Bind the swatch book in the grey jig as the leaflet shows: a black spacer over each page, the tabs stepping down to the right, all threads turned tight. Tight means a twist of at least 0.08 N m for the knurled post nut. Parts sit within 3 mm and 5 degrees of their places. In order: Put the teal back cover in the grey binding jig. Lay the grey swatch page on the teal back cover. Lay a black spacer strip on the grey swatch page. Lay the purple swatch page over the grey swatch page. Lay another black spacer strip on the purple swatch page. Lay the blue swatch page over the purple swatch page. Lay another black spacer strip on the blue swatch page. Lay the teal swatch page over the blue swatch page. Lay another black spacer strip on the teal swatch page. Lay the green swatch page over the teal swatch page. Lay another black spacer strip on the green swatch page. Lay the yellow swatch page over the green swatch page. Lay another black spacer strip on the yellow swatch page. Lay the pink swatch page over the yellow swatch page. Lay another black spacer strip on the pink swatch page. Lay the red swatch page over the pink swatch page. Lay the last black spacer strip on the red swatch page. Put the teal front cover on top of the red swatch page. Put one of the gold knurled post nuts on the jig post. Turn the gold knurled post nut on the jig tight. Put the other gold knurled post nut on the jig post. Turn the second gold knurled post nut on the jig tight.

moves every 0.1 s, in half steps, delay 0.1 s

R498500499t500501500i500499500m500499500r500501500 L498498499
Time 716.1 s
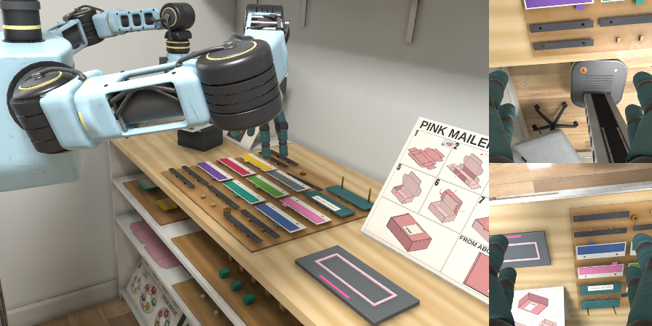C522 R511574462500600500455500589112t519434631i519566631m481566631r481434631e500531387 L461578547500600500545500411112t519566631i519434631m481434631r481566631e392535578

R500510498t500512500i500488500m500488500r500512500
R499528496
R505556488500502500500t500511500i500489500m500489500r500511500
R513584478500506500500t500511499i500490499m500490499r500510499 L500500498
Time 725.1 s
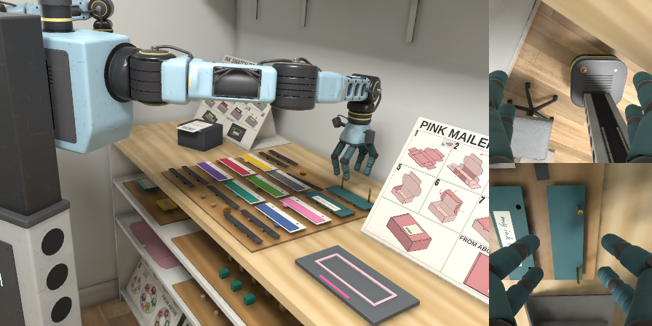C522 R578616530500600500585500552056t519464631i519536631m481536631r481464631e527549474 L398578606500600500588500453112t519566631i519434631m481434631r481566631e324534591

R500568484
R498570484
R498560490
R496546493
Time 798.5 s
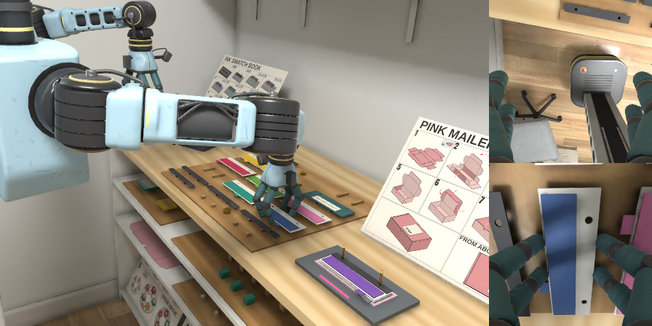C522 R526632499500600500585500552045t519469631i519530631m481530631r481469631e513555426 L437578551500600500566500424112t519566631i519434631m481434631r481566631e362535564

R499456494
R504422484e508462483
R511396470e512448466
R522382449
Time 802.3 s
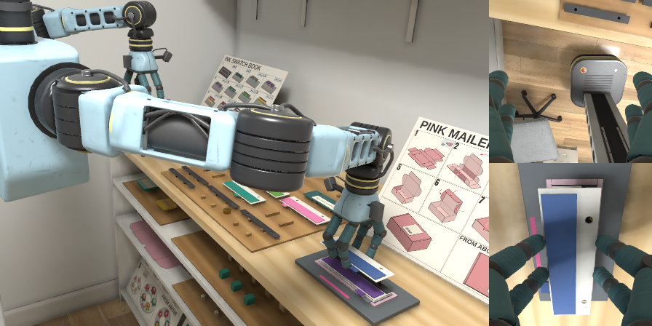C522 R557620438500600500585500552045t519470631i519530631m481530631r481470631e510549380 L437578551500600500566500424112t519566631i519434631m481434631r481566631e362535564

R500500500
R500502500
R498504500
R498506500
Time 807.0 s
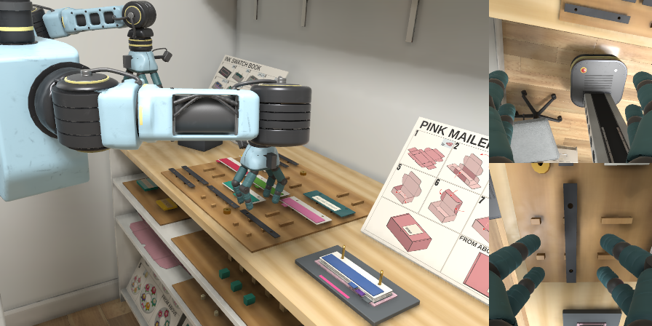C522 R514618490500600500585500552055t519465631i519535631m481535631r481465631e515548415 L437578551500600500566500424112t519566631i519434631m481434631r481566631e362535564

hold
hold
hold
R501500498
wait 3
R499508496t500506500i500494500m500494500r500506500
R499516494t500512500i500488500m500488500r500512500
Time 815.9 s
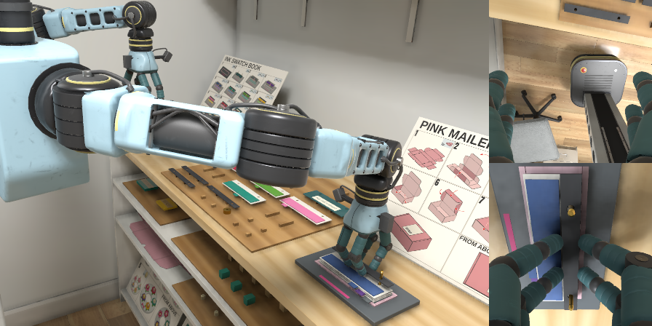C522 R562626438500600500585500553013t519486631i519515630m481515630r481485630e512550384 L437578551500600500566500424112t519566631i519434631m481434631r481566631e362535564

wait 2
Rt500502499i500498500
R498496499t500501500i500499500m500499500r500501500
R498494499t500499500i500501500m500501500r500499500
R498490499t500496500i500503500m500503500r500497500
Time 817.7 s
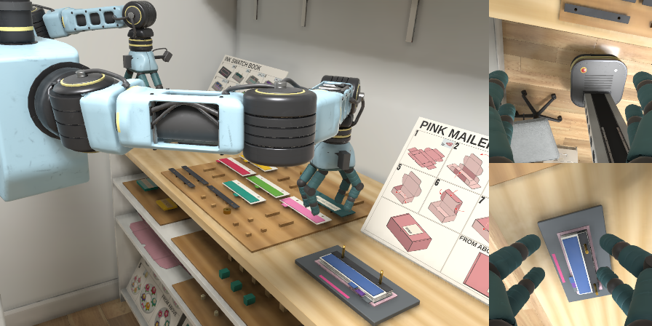C522 R545603457501600500596499527054t519465631i519535631m481535631r481465631e513543388 L437578551500600500566500424112t519566631i519434631m481434631r481566631e362534564

R464498536
hold
hold
hold
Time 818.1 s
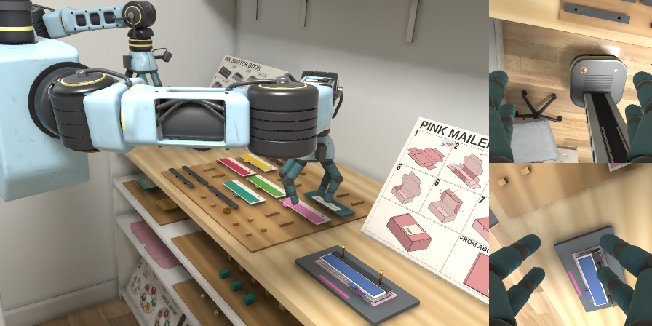C522 R538603465500600500598500519054t519465631i519535631m481535631r481465631e514543392 L437578551500600500566500424112t519566631i519434631m481434631r481566631e362534564

R498500499
R498500499
B500501501
B501505509
B503512525
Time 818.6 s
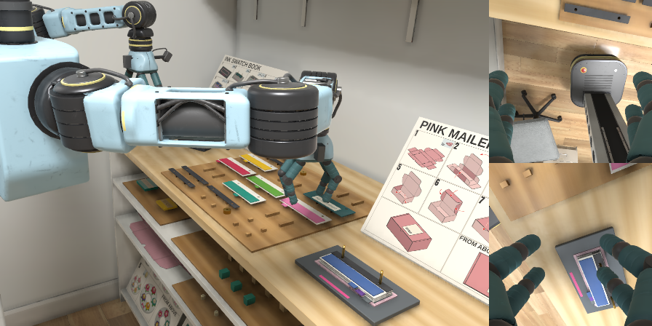C522 R538603465500600500598500520054t519465631i519535631m481535631r481465631e514543393 L437578551500600500566500425112t519566631i519434631m481434631r481566631e362534564

B504520543
B505527557
B506532565
B507533568
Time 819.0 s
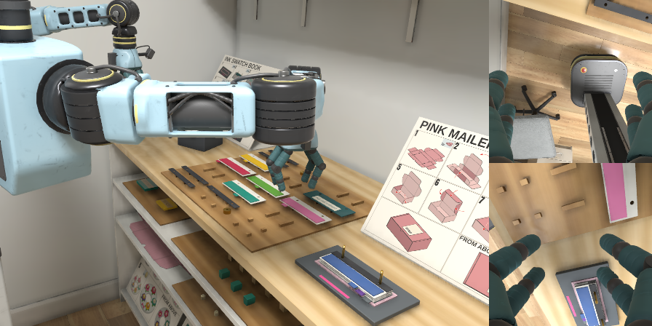C522 R531603487499600500595500530054t519465631i519535631m481535631r481465631e514543413 L421578561499600500573500432112t519566631i519434631m481434631r481566631e345535566

B506532566
B505527558
B504521545
B502513528
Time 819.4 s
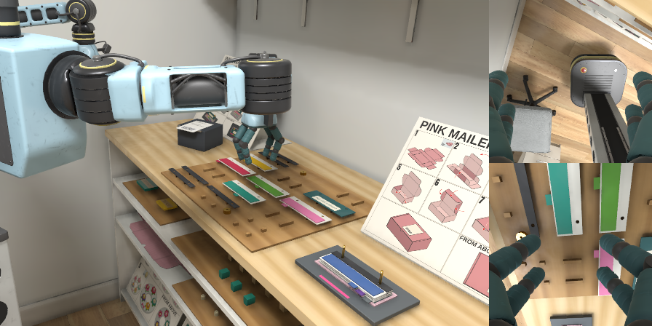C522 R511603524500600500588500548054t519465631i519535631m481535631r481465631e510543447 L390578576500600499585500447112t519566631i519434631m481434631r481566631e315534566

hold
hold
hold
hold
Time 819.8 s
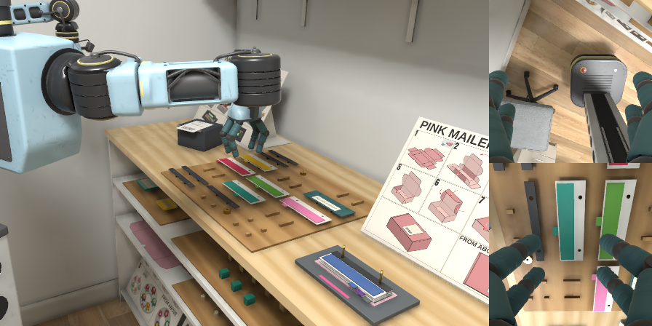C522 R506603532500600500585500552054t519465631i519535631m481535631r481465631e508543455 L381578578500600500587500451112t519566631i519434631m481434631r481566631e307534565

hold
hold
hold
hold
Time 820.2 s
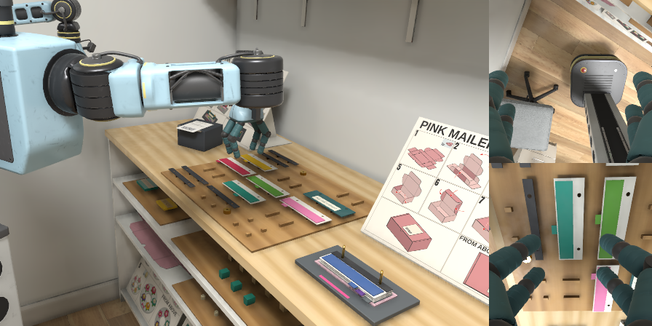C522 R506603532500600500586500552054t519465631i519535631m481535631r481465631e508543455 L382578578500600500587500451112t519566631i519434631m481434631r481566631e307534564

R498516500
R495536503
R493568504
R494590501
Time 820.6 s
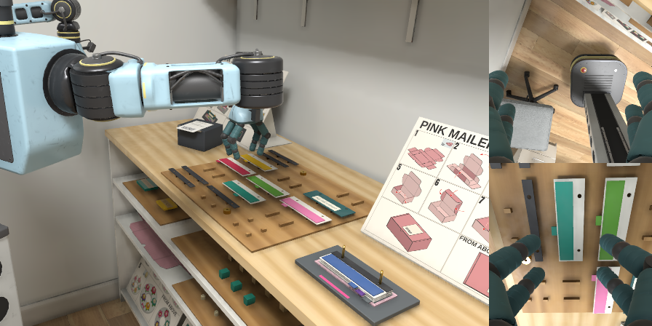C522 R506605532500600500586500552054t519465631i519535631m481535631r481465631e508544456 L382578578500600500587500451112t519566631i519434631m481434631r481566631e307534564

R496590499
R498576499502498500500
R500548498
hold
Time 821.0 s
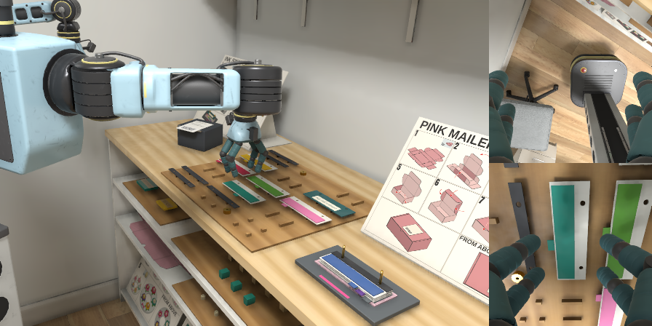C522 R505618533500600499585501552054t519465631i519535631m481535631r481465631e508548458 L382578578500600500587500451112t519566631i519434631m481434631r481566631e307534565

hold
R498502499
hold
hold
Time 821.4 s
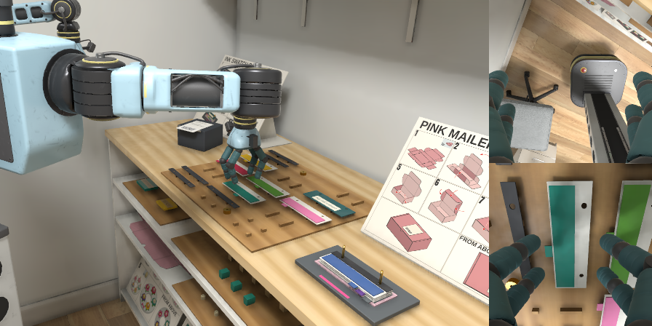C522 R505621533500600500585500553054t519465631i519535631m481535631r481465631e508549458 L382578578500600500587500451112t519566631i519434631m481434631r481566631e307534565

R502512491
R507526486
R510542481
R511550479
R508548483e500512498
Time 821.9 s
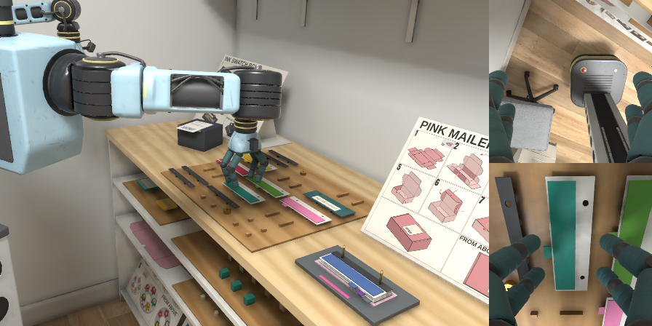C522 R506625531500600500585500553054t519465631i519535631m481535631r481465631e508550457 L382578578500600500587500451112t519566631i519434631m481434631r481566631e307534564

R505538488e499506504
R501524496
hold
hold
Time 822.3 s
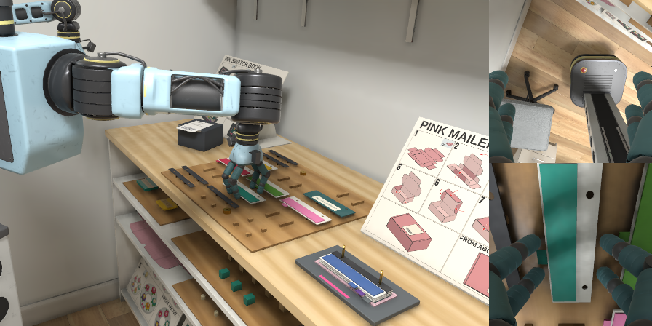C522 R507631529500600500585500553054t519465631i519535631m481535631r481465631e508552457 L382578578500600500587500451112t519566631i519434631m481434631r481566631e307534564

R500500498
hold
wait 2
Rt500505500i500495500m500495500r500505500
Rt500503500
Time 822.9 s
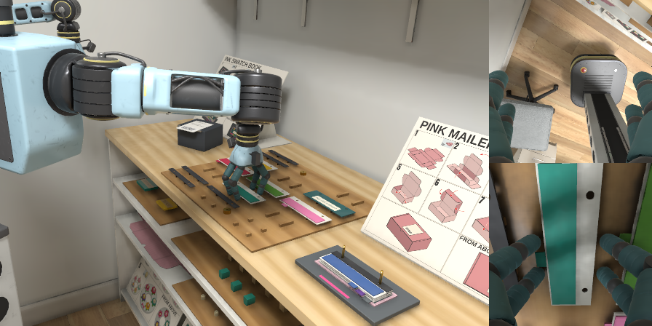C522 R507632530500600500585500553054t519465631i519535631m481535631r481465631e508552457 L382578578500600500587500451112t519566631i519434631m481434631r481566631e307534565

Rt500504500
Rt500503500i500496500m500496500r500504500
Rt500504499i500495499m500495499r500505499
Ri500495499
R498496499
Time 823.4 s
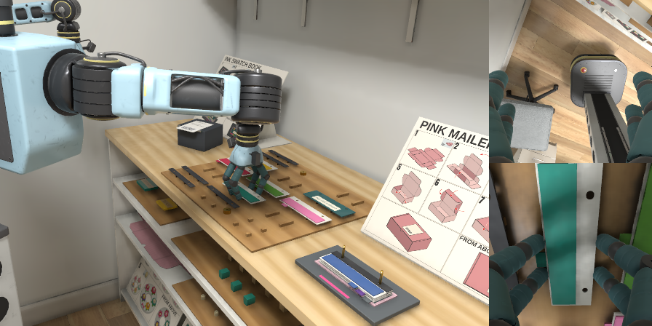C522 R507632529500600500585500553045t519469631i519531631m481531631r481469631e508552457 L382578578500600500587500451112t519566631i519434631m481434631r481566631e307534565

R498480499t500503500m500495500
R499456496
R505424486
R511396472
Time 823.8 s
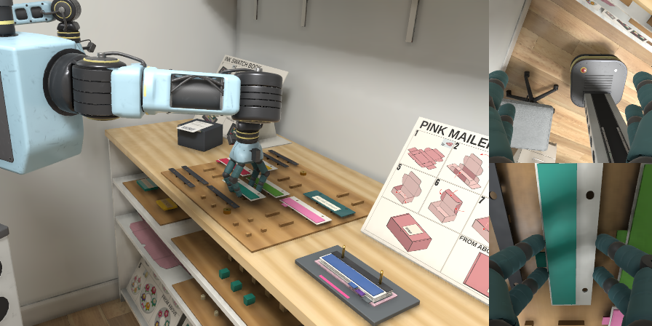C522 R507628529500600500585500553045t519469631i519530631m481530631r481470631e508551456 L382578578500600500587500451112t519566631i519434631m481434631r481566631e307534565

R524382450
R537382426
R549400401
R558422382
